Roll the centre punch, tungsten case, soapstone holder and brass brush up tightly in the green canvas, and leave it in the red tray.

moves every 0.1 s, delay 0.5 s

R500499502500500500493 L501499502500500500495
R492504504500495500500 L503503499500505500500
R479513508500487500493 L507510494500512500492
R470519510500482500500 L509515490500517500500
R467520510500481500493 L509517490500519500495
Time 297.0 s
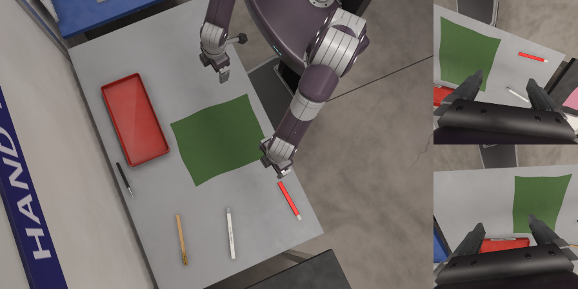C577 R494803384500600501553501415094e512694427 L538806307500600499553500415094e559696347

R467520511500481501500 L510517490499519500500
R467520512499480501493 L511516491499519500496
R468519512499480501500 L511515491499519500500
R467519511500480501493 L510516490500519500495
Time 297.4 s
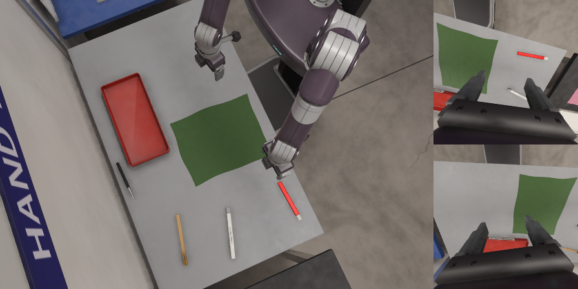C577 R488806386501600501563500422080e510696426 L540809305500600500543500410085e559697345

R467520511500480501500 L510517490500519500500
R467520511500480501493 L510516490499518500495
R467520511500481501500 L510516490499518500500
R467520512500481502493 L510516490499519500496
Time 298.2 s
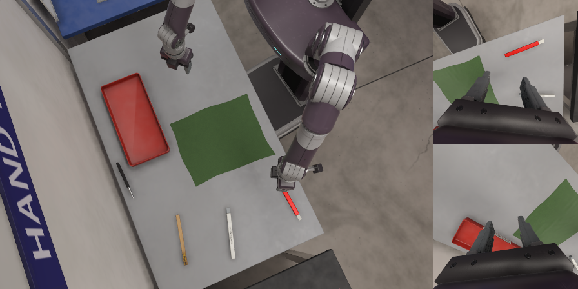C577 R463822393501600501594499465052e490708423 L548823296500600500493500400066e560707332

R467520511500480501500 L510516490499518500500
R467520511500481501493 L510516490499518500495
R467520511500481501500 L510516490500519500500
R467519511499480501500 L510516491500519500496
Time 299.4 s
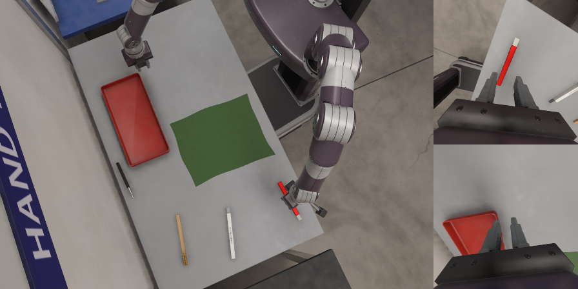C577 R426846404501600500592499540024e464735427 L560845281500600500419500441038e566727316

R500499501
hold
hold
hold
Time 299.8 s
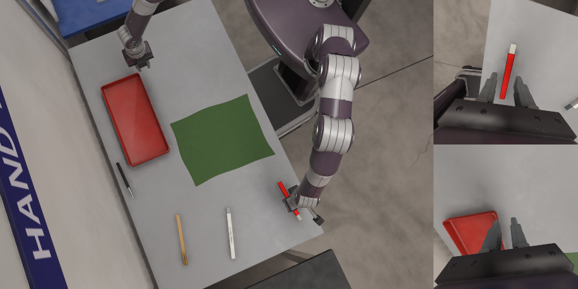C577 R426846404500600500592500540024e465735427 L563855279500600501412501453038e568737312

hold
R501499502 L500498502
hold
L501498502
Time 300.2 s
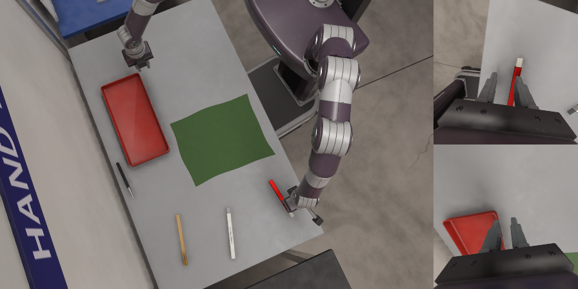C577 R426846404500600500592500540024e465735427 L563858279500600500412500453038e568740311

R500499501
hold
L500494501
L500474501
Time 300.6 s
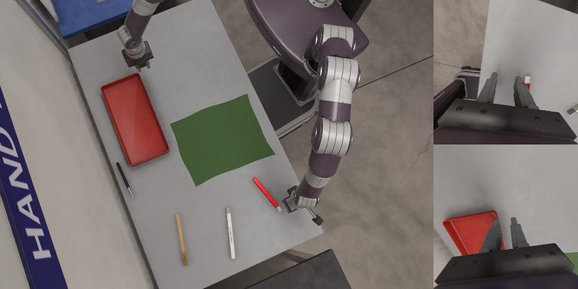C577 R426846404500600500592500540024e465735427 L563858279500600500412500453038e568740311

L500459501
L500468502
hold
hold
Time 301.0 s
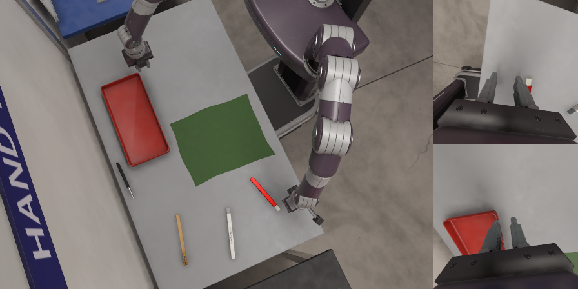C577 R426845404500600500592500540024e465735427 L563858279500600500412500453038e568739311

hold
hold
L490492504499497501500
L479488508499494500500
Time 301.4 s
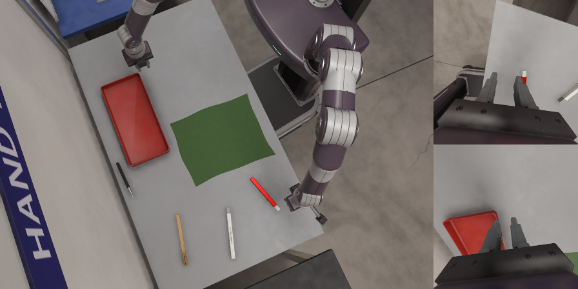C577 R426845404500600500592500540024e465735427 L563847279500600500412500453038e568730315

L468493511500491500500
L463501513501490500500
L461506513500489500500
L464506512500490500500
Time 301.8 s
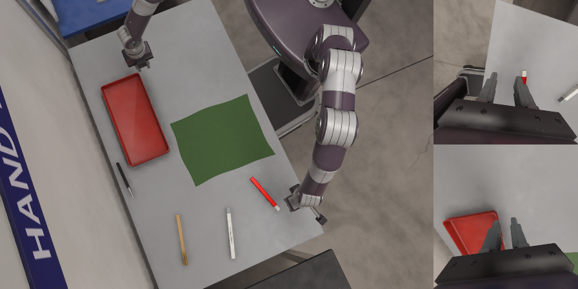C577 R426845404500600500592500540024e465735427 L563846279500600500412500453038e568730315

L477503509500494501500
hold
hold
hold
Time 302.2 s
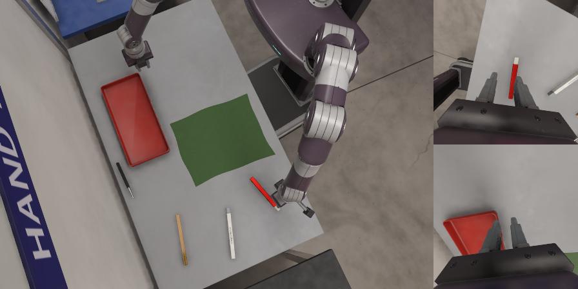C577 R426846404500600500592500540024e465735427 L549845283500600500419500442038e561728317

L497521505500500500500
L493540508
L494533508
hold
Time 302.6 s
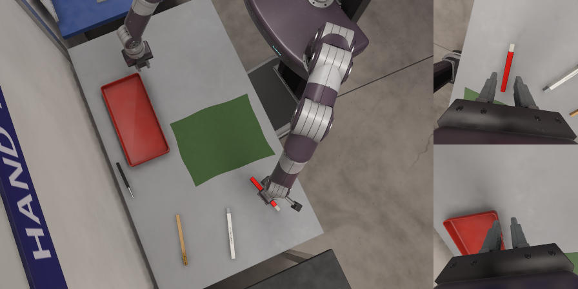C577 R426845404500600500592500540024e465735427 L541846286500600500423500436038e554729319

L501500501
hold
hold
L500501501
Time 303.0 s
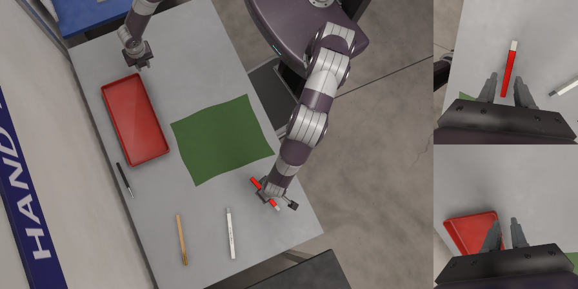C577 R426846404500600500592500540024e465735427 L539857288500600501423501436038e552736317

L500504501
L500505501
L500505501
L500504501
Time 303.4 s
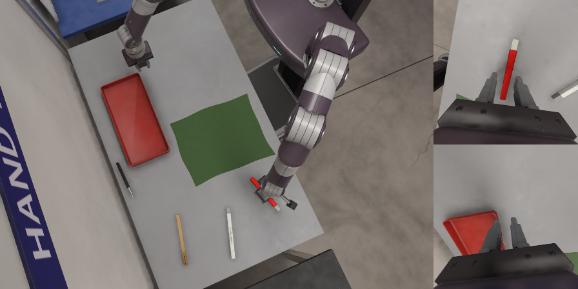C577 R426845404500600500592500540024e465735427 L539858288500600500423500436038e551738317

L500504501
L501504501
L501504501
L501503501
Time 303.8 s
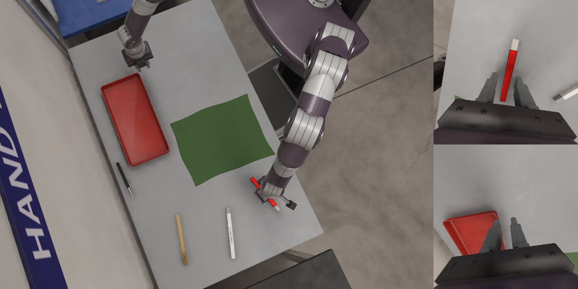C577 R426845404500600500592500540024e465735427 L539860288500600500423500436038e551740316

L500503501
L500503501
L500504501
L500504501
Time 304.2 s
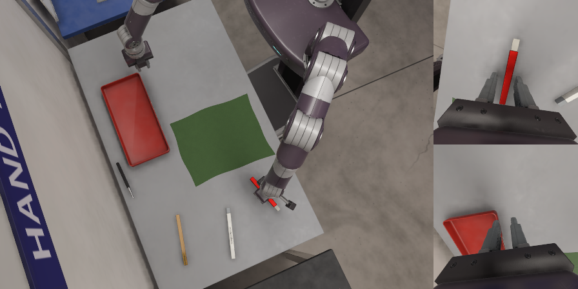C577 R426845404500600500592500540024e465735427 L539862288500600500423500436038e551742316

L501503501
L501499501
hold
hold
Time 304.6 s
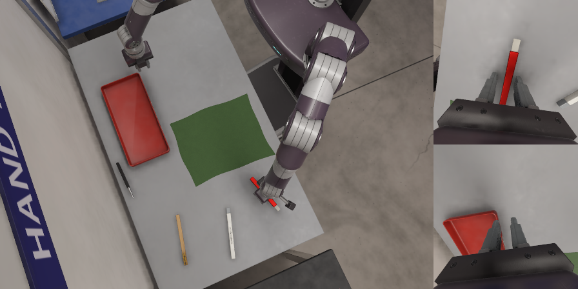C577 R426845404500600500592500540024e465735427 L539864288500600500423500436038e551743315

hold
hold
hold
L500497500
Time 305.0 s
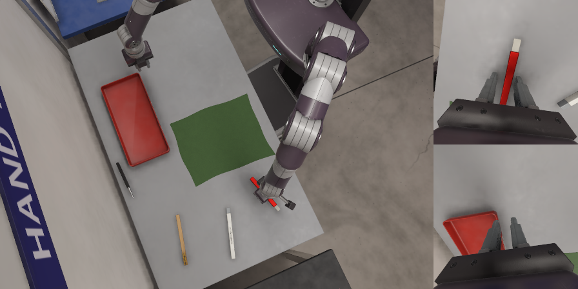C577 R426846404500600500592500540024e465735427 L539864288500600500423500436038e550744315

L500496500500500500462
hold
hold
hold
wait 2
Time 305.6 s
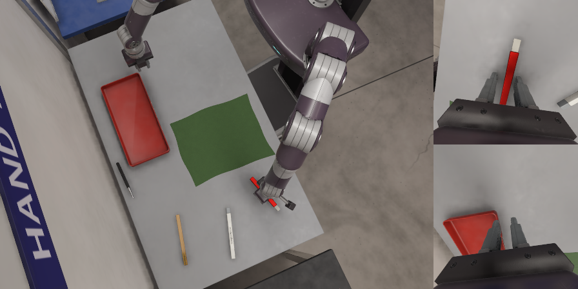C577 R426845404500600500592500540024e465735427 L539864288500600500423500436038e551744315

L499477502
L494457506
L482459518500502500500
L469477531501505499500
L461491537501507499500
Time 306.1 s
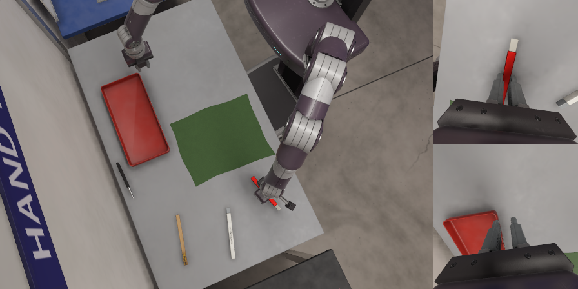C577 R426845404500600500592500540024e465735427 L539863287500600500423500436015e551744315

L459497539500507500500
L459500540500507501500
L459500540501507501500
L459500540501506501500
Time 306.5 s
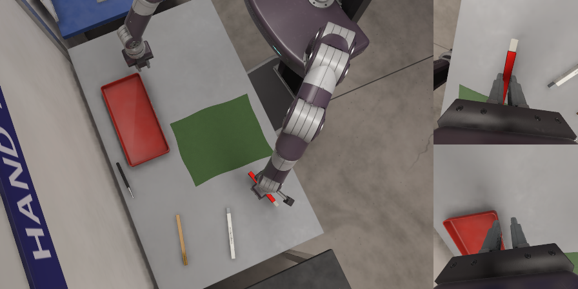C577 R426845404500600500592500540024e465735427 L534851292500600499422499437015e549732320

L458500540501506500500
L458500540501507500500
L458500540500507501500
L459500540500507501500
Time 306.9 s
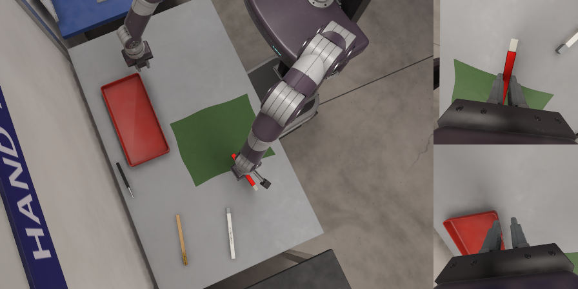C577 R426846404500600500592500540024e465735427 L517850307501600499416500445015e537729329

L462500537501506501500
L476500524501504501500
L490499510
hold
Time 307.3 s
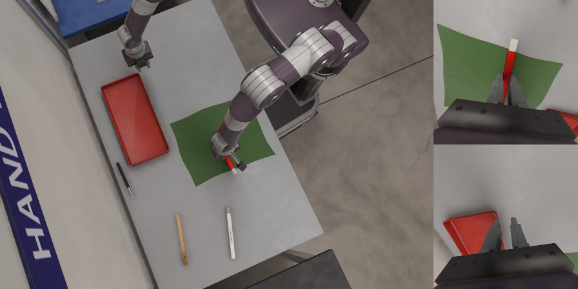C577 R426846404500600500592500540024e465735427 L499850323501600500412501453015e525730340

hold
hold
hold
L498512500
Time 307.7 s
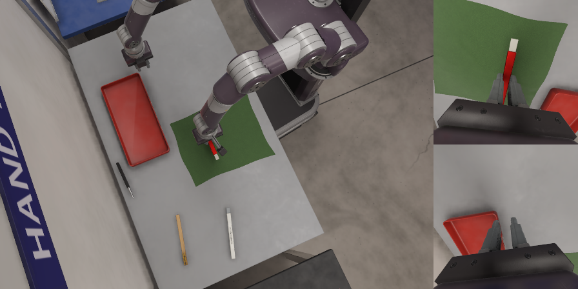C577 R425846404500600500592500540024e465735427 L486850335501600499409500459015e516732351

L496524500
L497526500
L499519500
L501513501
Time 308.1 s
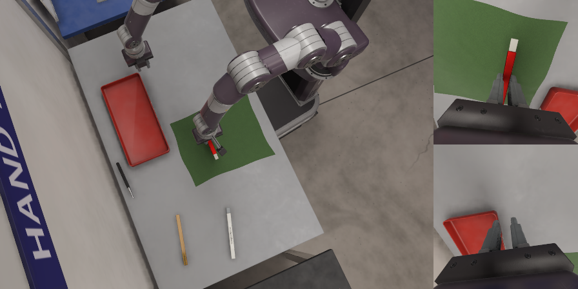C577 R426845404500600500592500540024e465735427 L486850335500600500408500460015e516732351

L501508501
L501505501
L501503500500500500510
L501501500500500500508
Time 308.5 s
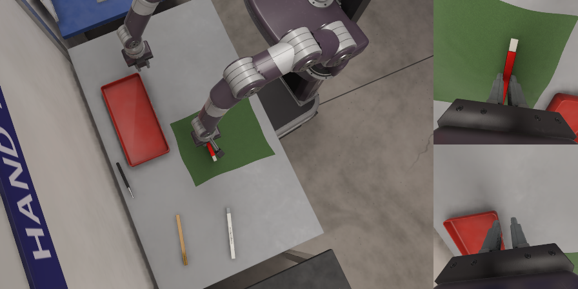C577 R425846404500600500592500540024e465735427 L484859335500600500408500460015e514740350

hold
hold
L501497501
L501488501
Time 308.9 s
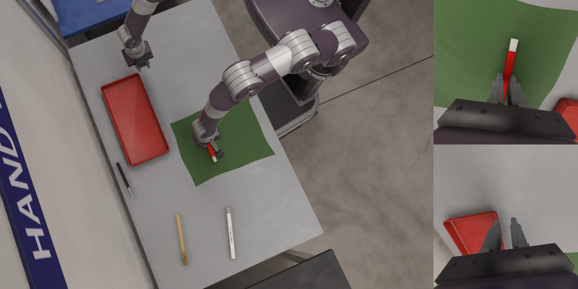C577 R426845404500600500592500540024e465735427 L484863335500600500408500460016e513743350

L501478500
L500467500
L500464500
L501474501
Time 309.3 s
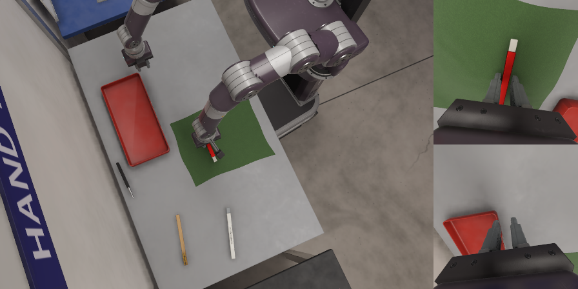C577 R426846404500600500592500540024e465735427 L484863335500600500408500460023e513744350

hold
hold
hold
hold
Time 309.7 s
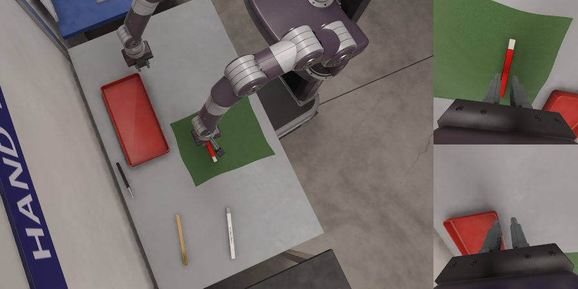C577 R426846404500600500592500540024e465735427 L484855335500600500408500460023e515737350

hold
L501499500
hold
hold
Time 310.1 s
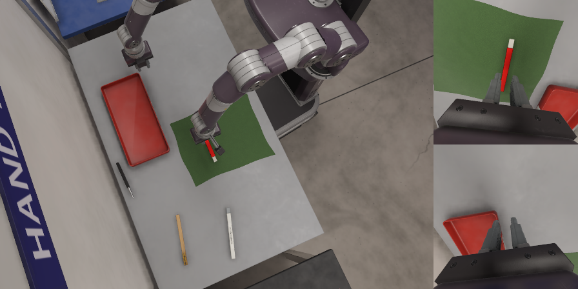C577 R426846404500600500592500540024e465735427 L485849335500600500408500460023e516732351

hold
B502502501
B507508503
B515517505
L501501497 B523526508
B530534511
B536541513
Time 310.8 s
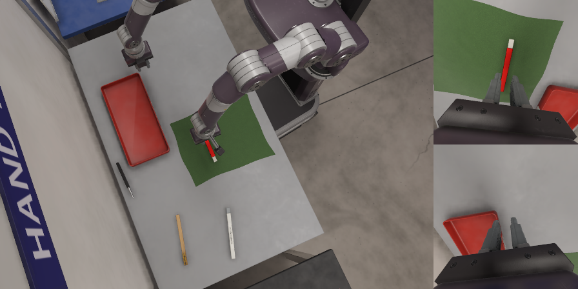C577 R426846404500600500592500540024e465735427 L484849335500600500408500460023e516732351

B541546515
B544549516
B545551517
B545552517
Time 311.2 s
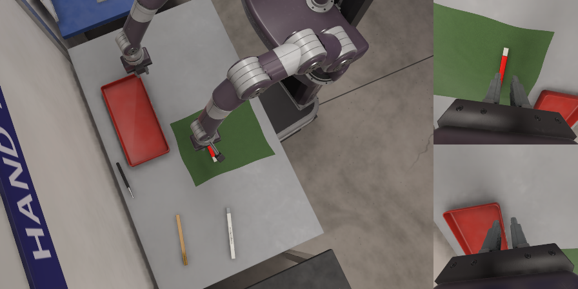C577 R425845398500600499591500541024e463735418 L485848329500600499409500459023e516732342

B544550516
B541546515
B536541513
B530535511
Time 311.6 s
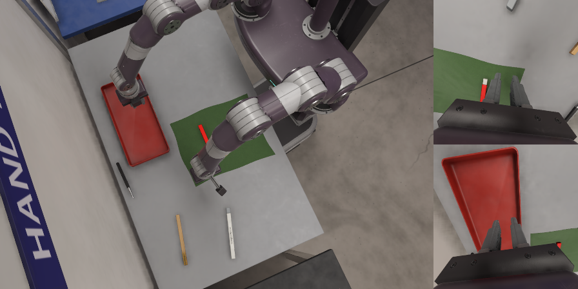C577 R423846368500600500589500545024e460735389 L485849302500600500411500455023e516732316

B523527509
B516517506
B508508503
hold
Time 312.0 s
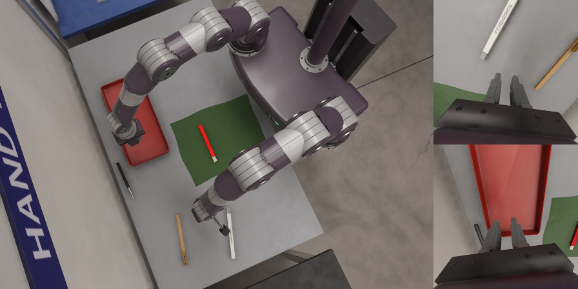C577 R422846330500600500587500549024e458735357 L488849267500600500413500451023e517732287

L500498503
hold
hold
hold
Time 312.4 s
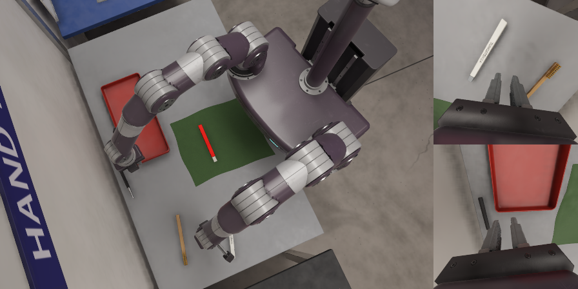C577 R422846311500600500586500552024e458735339 L490849250500600500414500448023e519731270

R488503490499502503503 L512500498500508500505
R476506481498504505505 L523499497500516500510
R471510477497505507500 L529500496500520500500
R472515478497505507500 L528501495500520500505
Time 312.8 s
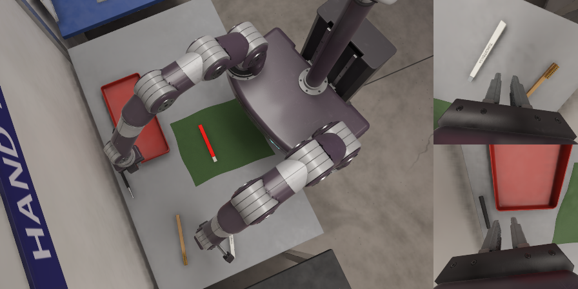C577 R422845311500600500586500552024e458735338 L490848249500600500414500448023e519732269

R480523485498504505500 L526503496500519500500
R489528492 L522507497500518500500
R496520497 L517518498500512500500
L512526499500506500500
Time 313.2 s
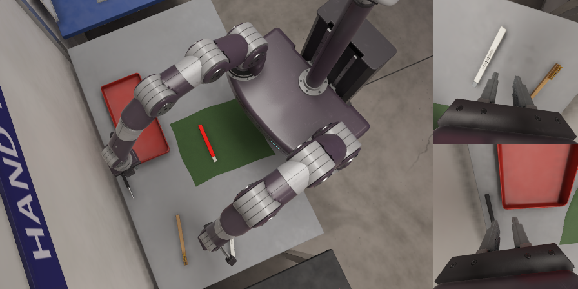C577 R417847306497600499587503550029e457739337 L494849248500600500409500458033e521730268

L507520500
R500499501499500501500
hold
hold
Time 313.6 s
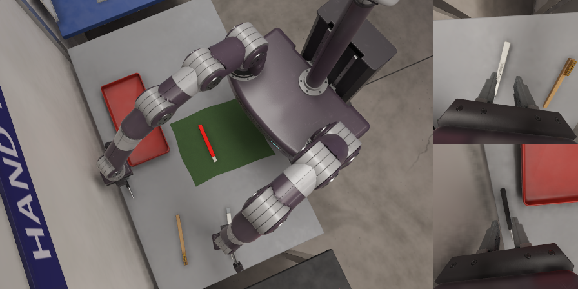C577 R409856299491600497589509545029e455753334 L504851246500600500401500484038e525730265

R501499501
hold
R502500501 L501499500
R502502501
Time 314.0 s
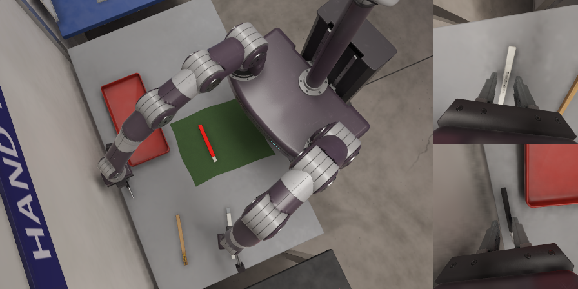C577 R408858299491600497589510545029e455755334 L507859246500600500401500490038e525736262

R502504501
R503505500
R503505500
R503504501
R502504501
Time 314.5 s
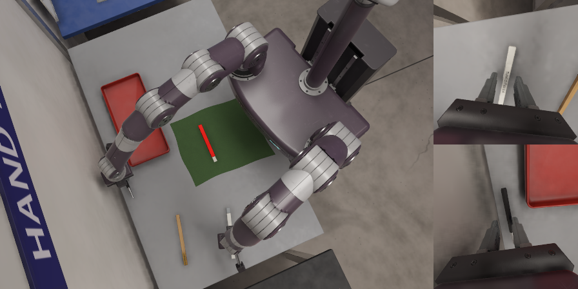C577 R408858299490599496589511545029e455755334 L508858246500600500401500490038e525736262

R501504501
R501504500
R501503501
R501503501
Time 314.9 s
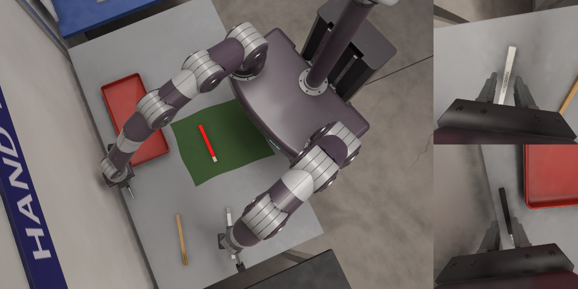C577 R409861299490599496589510545029e455756334 L508858246500600500401500490038e525736262

R501503501
R501503500
R501503500
R501504501
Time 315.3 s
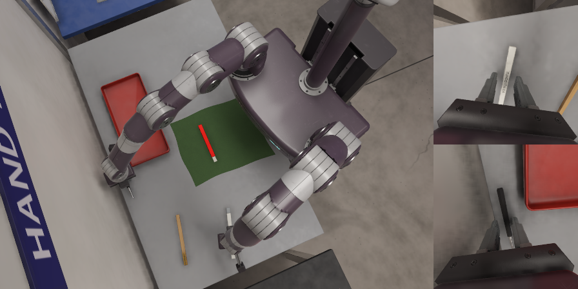C577 R409863299490599496589510545029e455758334 L508858246500600500401500490038e525736262

R501499501
hold
hold
hold
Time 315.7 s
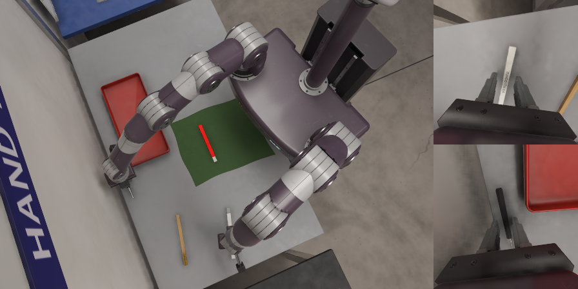C577 R409864299490599496589510545029e455760334 L508858246500600500401500490038e525736262

hold
hold
R500498502 L499505511
R500498503500500500471 L497510520
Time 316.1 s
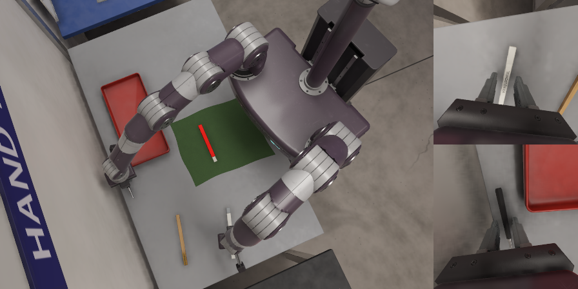C577 R410865299491599496589510545029e455760334 L508858246500600500401500490038e525736262

L498510517
L500508507
L501505501
L501503500
hold
